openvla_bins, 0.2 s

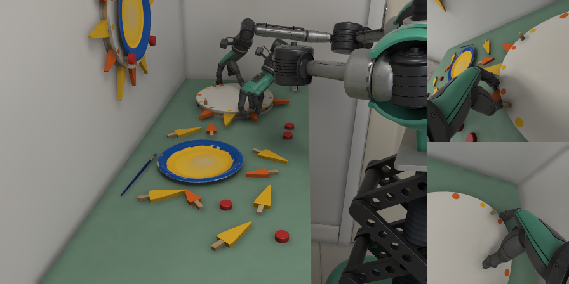R 65 -211 1636, 16 93 34, -68 -14 72, 96, tips 16 -12 123, 24 108 123, 7 106 125, -10 40 66, -21 39 60. L 124 -97 1445, 3 89 45, 87 -24 43, 23, tips 10 -29 124, 22 -66 126, 6 -67 125, -10 -43 56, -22 -42 51. Base. Camera 603, -3 -89 -46

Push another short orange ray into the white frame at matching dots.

128 128 128 128 128 128 238 128 128 128 128 129 128 128 128 128 128 128 128 128 128 128 128 128 128 128 128 128 21 127 129 129 128 127 128 128 128 128 128 128 128 128 128 128 128 128 128
